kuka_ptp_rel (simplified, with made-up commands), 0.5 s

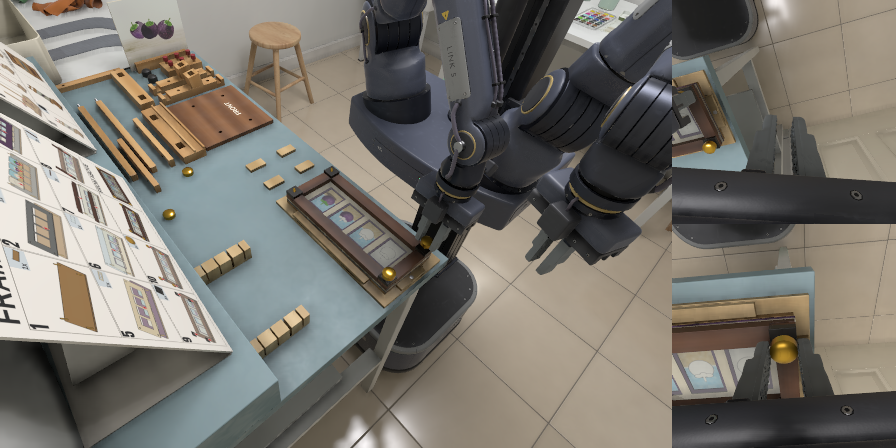R joints -59 59 1 102 -29 37 85, 285 158 72, 12 0 -99, 0 100 0, 24. L joints 30 -4 13 123 -22 56 -25, 305 330 215, 1 0 -100, 35 94 0, 13. Torso joints 538. Base. Camera 742 344 634, -47 -44 -77, -74 67 7

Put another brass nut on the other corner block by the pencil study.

R: PTP_REL {A1 -0.11, A2 1.20, A3 -0.45, A4 -0.07, A5 -0.24, A6 -1.11, A7 0.33}
R: GRIP(13.0)
